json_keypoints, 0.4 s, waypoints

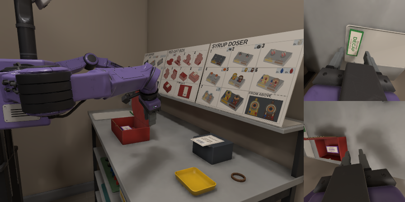R 499 -241 1013, 22 43 -87, 15 -90 -41, 28. L 630 422 950, 1 0 -100, -100 0 -1, 64. Base. Camera 226 -922 1225, 37 91 -18, 93 -38 2
{"right": {"points": [471.9, -293.3, 1118.2, 494.9, -219.8, 1023.1, 502.1, -262.9, 1003.5]}, "left": {"points": [629.4, 422.2, 1069.6, 588.4, 422.4, 949.3, 672.1, 422.1, 949.9]}, "base": [0.0, 0.0, 0.000]}

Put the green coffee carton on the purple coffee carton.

{"right": {"points": [476.6, -293.5, 1116.5, 498.8, -220.0, 1021.2, 505.8, -263.1, 1001.6]}, "left": {"points": [630.8, 423.3, 1001.6, 589.2, 423.8, 881.5, 673.0, 422.7, 881.7]}, "base": [0.5, 0.0, 0.000]}
